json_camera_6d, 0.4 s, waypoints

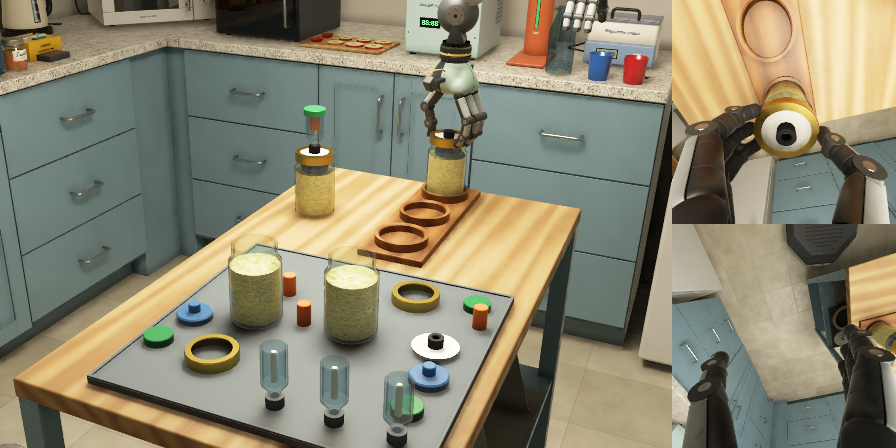R 543 -436 1709, -1 92 40, -60 32 -74, 126, tips 0 -75 145, 23 74 147, 0 74 147, -23 74 147. L 225 -177 1580, -1 92 40, -72 -28 64, 68, tips 0 46 144, 23 -34 146, 0 -40 146, -23 -32 146. Base. Camera 615, 1 -92 -40
{"right": {"position": [0.543, -0.436, 1.709], "rotation": [0.804, 0.247, -0.542, -0.595, 0.316, -0.739], "gripper": 0.126, "thumb": [0.000, -0.075, 0.145], "index": [0.023, 0.074, 0.147], "middle": [0.000, 0.074, 0.147], "ring": [-0.023, 0.074, 0.147]}, "left": {"position": [0.225, -0.177, 1.580], "rotation": [-0.698, 0.282, -0.659, -0.716, -0.282, 0.638], "gripper": 0.068, "thumb": [0.000, 0.046, 0.144], "index": [0.023, -0.034, 0.146], "middle": [0.000, -0.040, 0.146], "ring": [-0.023, -0.032, 0.146]}, "base": [0.000, 0.000, 0.000]}

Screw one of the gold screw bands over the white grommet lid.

{"right": {"position": [0.542, -0.436, 1.709], "rotation": [0.804, 0.248, -0.541, -0.595, 0.317, -0.739], "gripper": 0.126, "thumb": [0.000, -0.075, 0.145], "index": [0.023, 0.074, 0.147], "middle": [0.000, 0.074, 0.147], "ring": [-0.023, 0.074, 0.147]}, "left": {"position": [0.224, -0.176, 1.579], "rotation": [-0.999, -0.021, 0.030, 0.036, -0.397, 0.917], "gripper": 0.053, "thumb": [0.000, 0.020, 0.141], "index": [0.023, -0.019, 0.143], "middle": [0.000, -0.026, 0.144], "ring": [-0.023, -0.018, 0.143]}, "base": [0.000, 0.000, 0.000]}
